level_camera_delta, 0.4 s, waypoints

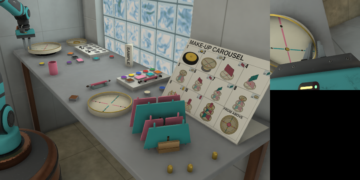R -706 469 1626, -1 100 0, -90 0 -45, 17. Base. Camera 516, 0 43 90, 100 0 0

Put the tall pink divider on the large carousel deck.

R502481498500500500500 B500500500
